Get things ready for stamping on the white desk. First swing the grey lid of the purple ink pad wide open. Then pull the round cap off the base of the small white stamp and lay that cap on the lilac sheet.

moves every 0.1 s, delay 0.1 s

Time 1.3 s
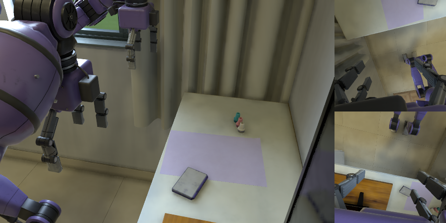C533 R458590359500600500522500597128e433567288 L481590462500600500478500403128e434567520

hold
R501501501500501500500 L501501498
R502502502501502499500e497496498 L502503495e505503498
R502502502501502499500e496495498 L502503496500501500500e505501497
L501501498e501499499
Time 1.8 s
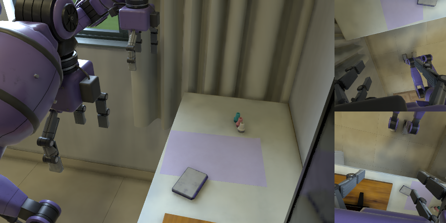C533 R458591360501600501524499597128e432566288 L481591461500600500477500403128e435568520

hold
R500500500
hold
hold
R503503503501503498495e498497499 L503502494e507501496
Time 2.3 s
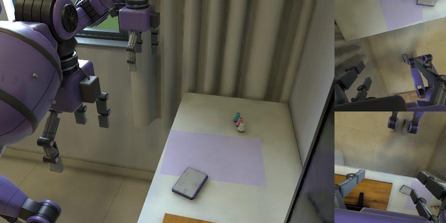C533 R458591360501600501525499597128e432566288 L481591460500600500477500403128e436567520

R507506507502507496487 L507504486500501500500e516504491
R511510510503511495500e499498499 L512507478500503500500e523508487
R513513513504514494480 L515509472500504500500e527508483
R514514514504515492500 L516510469500504500500e529507479
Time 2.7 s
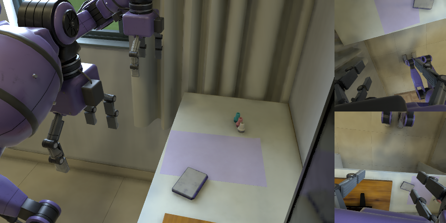C533 R462594363508600503537494593124e432565288 L485593453499600500474500403128e442569516

R514514515505515492482 L516510469500504500500e526507480
R514514515505515492500 L516510470499504499500e523504479
R515513515505515492492 L516509470499503499500e519499480
R514513515505515492500 L516509469500503499500e520498479
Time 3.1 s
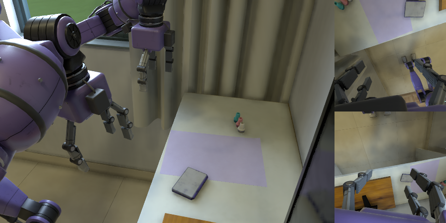C533 R469601371522597507558481579094e434567289 L493598438499600500468500405128e456572504

R514514514505516492492 L516510469500504499500e521506477
R514515514504516492500 L516511470499504500500
R515514515504515492492 L516511471499504500500
R515512515505515492500 L516511471500504499500
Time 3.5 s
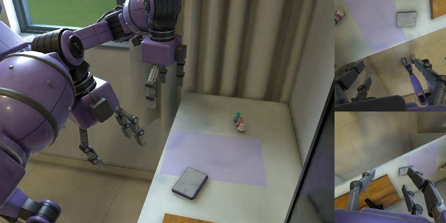C533 R476607377535593506573469561079e438570293 L501603424499600500462500407128e466575493

R513513514505515493492 L514513471500503499500
R514513514504514492500 L514516473499503499500
R514514514504514492492 L514518475499503499500
R513514514504515492500 L513519476500503499500e509503482
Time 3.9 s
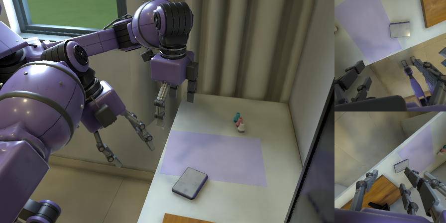C533 R481612383545589503580458544069e442572298 L506608414499600500458500409128e471578484

R513513514504515492492 L512521475500503499496e508500482
R514513514505515492500 L512523477499503499500e507503484
R514513514505515493492 L512525479499503500494e507508484
R514514514504515493500 L512526480e507511483
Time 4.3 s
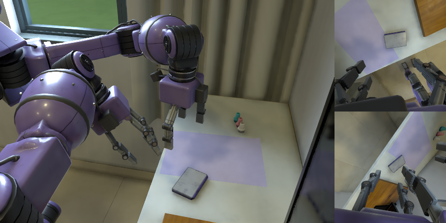C533 R487618389555583497582447521054e448576306 L512618403500600500454500411123e475579476

R514514514504515492492 L511527480500502499500
R514513514504515492500e511503525 L510527481500503499500
R514513514504515492492e510501525 L509527482499503499500
R514513514504515492500e510507527 L507527486
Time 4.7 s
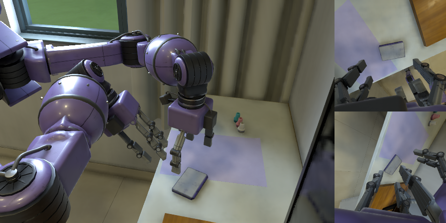C533 R495625396563576486576436495035e455580320 L517631393500600500450500413122e479586466

R512515514504514493495e509507527 L505526490
R510519511503511494500e507507522 L503524495500501500500
R507521507502508495500e505505516 L501520499
R504515504502504498500e502503509 L500513500
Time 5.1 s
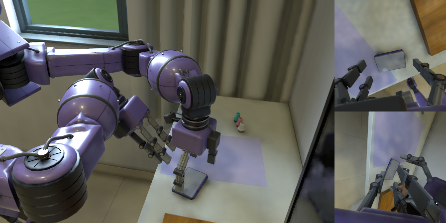C533 R499633400567571478568430479030e458583330 L518642390500600500449500414122e479591464

R502505502501501499500 L500505500
hold
hold
hold
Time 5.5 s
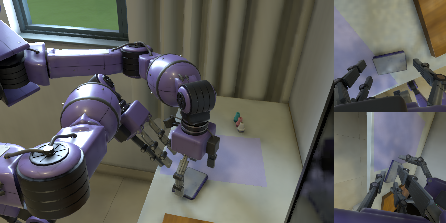C533 R500635401567570477567429478030e458584331 L518643390500600500449500414122e479592464

R502503499 L499503500500500500491
R504505497500501500500 L498505500500500500488
R506506495e499499497 L498505501
R506506496e499495496 L498504501
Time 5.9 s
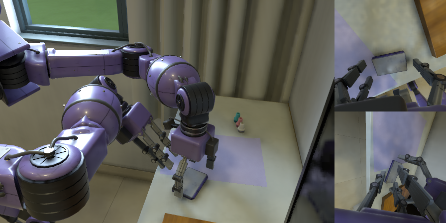C533 R501636400567571477567429477030e458584331 L518645390500600500449500414121e479592464

R503503498e500496499
hold
hold
L500499500500500500481
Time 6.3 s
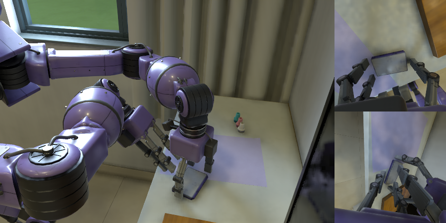C533 R502637399567570477567429477030e458583330 L517646390500600500449500414110e479593465

hold
R500501500
hold
hold
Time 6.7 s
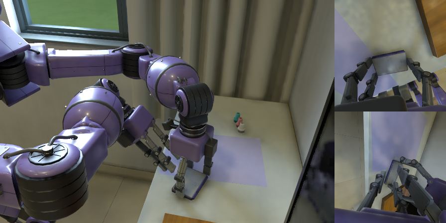C533 R502638399567571477567429477030e458583330 L517645390500600500449500414096e479593465

L500501500500500500492
hold
hold
hold
R502500499500504500500 L501498500501500502500
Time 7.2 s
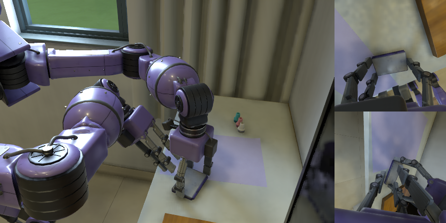C533 R502638399567571477567429477030e458583330 L517645390500600501449500414096e479593465

R505500498500508500500 L501495499502500505500
R509500495500509500500 L502493499505500509500
R513500492500509500500 L502493499507500512500
R514500491500509500500 L502494498507500511500
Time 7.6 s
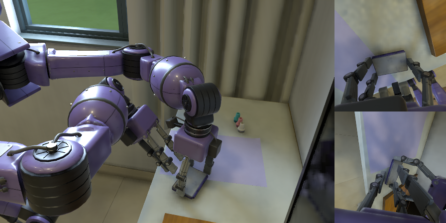C533 R504638398565571471564429471030e459584332 L518644390492600504449500414095e480592460

R514501492500508500500 L501496499506501508500
R511502494500505500500
R508502495 L500499499501500501500
R504501498
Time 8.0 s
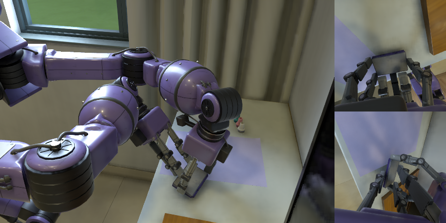C533 R510638395560571463561429464030e459585335 L518642390479597512448500414096e481591450

R502501499 L499500500500500500500
R502503500
R501505500
R501506499
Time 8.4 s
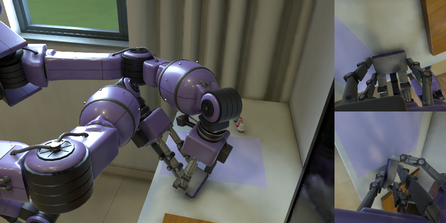C533 R511639394560571463561430464030e459585334 L518642390480597512448500414096e481591450

R501505499 L499500500
R498503501
R495501503 L499501501
R495500503 L500504500
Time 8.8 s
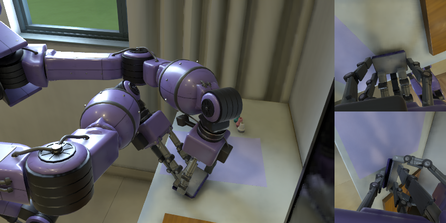C533 R510641394560571463561429464030e459586335 L518642390479597512448500414096e481591450

L500506500
R504500498 L500505500
R508500496
R506500496
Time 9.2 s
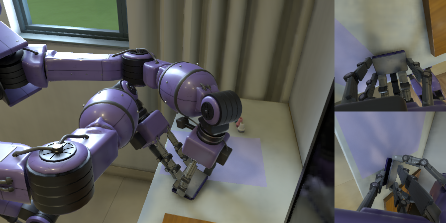C533 R511641394561571463561429464030e459586334 L518643390480597513448500414096e481591450

hold
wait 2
L500501500500500500520
hold
hold
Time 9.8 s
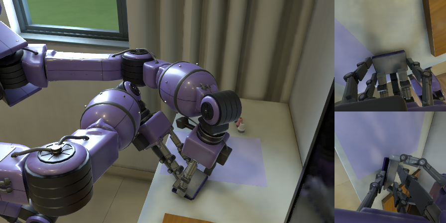C533 R511641394561571464561429464030e459586334 L518643390480597513448500414096e481591450

hold
L500500500
hold
L501493499499500499500
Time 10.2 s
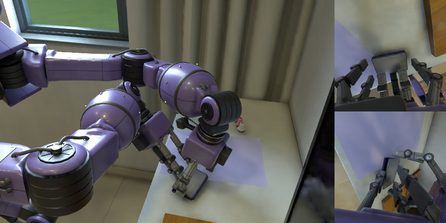C533 R512641394561571464561429464030e459586334 L518644390480597512449500414116e481592450

L503484498498500497500e500498502
L506471498497500495500e500496502
L509462498496500493500e499497503
L513463506495499492491
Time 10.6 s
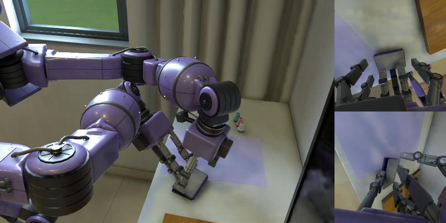C533 R512641394561571464561429464030e459586334 L520637389484598510448500414116e481590451

R501500500 L518477520497499494500
R502499500 L524490532498499497479e497488521
R502497500 L526499539499499498500e496487524
R501495499 L527501543499499498485e495488525
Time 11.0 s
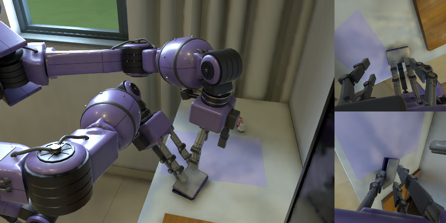C533 R512640394561571464561429464030e459585334 L529626399493600504450500414095e480585460

R501494499 L527501544499498498500e495487522
R503492499 L528501543499498498485e495490518
R504490498 L528502543499499498500e496496513
R505489496e499500497 L527503544500499498484e497498510
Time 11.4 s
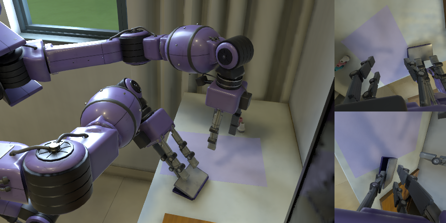C533 R513637393561571464561429464030e459584333 L541626418495600502452499412072e478581467

R507489496 L528502544500498498500
R507491495 L527502543500498498484
R509490495e499499496 L528502543499499497500
R509491495e499502496 L526504540499499497488
